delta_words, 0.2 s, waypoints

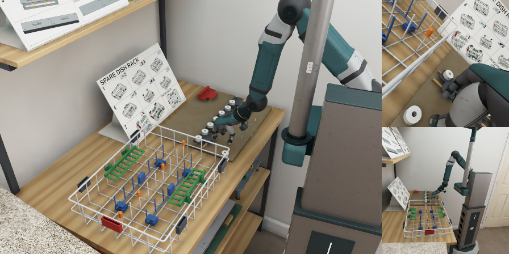R 127 939 1213, 0 100 1, -87 0 49, 21, tips 15 22 125, 15 72 126, 6 44 74. Base. Camera 998, 0 58 81, 100 0 0

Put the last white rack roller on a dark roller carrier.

R right 11 down 2 near 27 tipnear 1 ccw 2 close 1t500499500i500500500m500500500 B500500500
